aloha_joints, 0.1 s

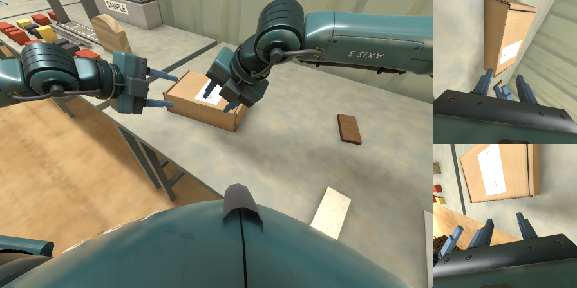R joints 100 26 -91 110 -100 62 -75, 454 42 991, 34 44 -83, -18 -84 -52, 50. L joints 85 75 -83 132 -108 37 -53, 457 161 1008, 61 -59 -53, 55 -17 82, 50. Torso joints 334. Base. Head 6 51. Camera 105 8 1256, 62 7 -78, 11 -99 0
[1.486, 1.308, -1.440, 2.303, -1.877, 0.650, -0.932, 0.46, 1.749, 0.449, -1.585, 1.921, -1.742, 1.087, -1.302, 0.46, 0.334, 0.000, 0.000, 0.000, 0.107, 0.891]

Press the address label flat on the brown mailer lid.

[1.486, 1.308, -1.440, 2.302, -1.878, 0.650, -0.931, 0.46, 1.770, 0.496, -1.571, 2.056, -1.752, 1.118, -1.212, 0.46, 0.334, 0.000, 0.000, 0.000, 0.107, 0.890]
